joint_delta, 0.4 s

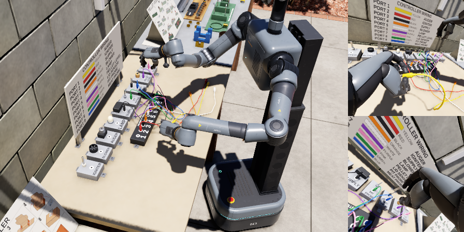R joints 37 15 -30 100 -22 -110 47, 612 -177 264, 8 -35 -93, 86 -44 25, 25, tips 17 26 123, 25 68 124, 6 67 124, -13 40 67. L joints 30 67 -36 97 125 -49 -3, 555 178 163, -33 -71 -62, -90 43 -2, 0, tips 16 -34 107, 25 -55 109, 6 -45 64, -14 -43 56. Torso joints 743. Base. Camera 822 1434 1361, -16 -73 -66, -98 19 3

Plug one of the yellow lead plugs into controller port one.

R490520454579534525395499t500500500i500500500m500501500r500500500 L511416516456561462475501t503490495i499510495m500500500r500500500
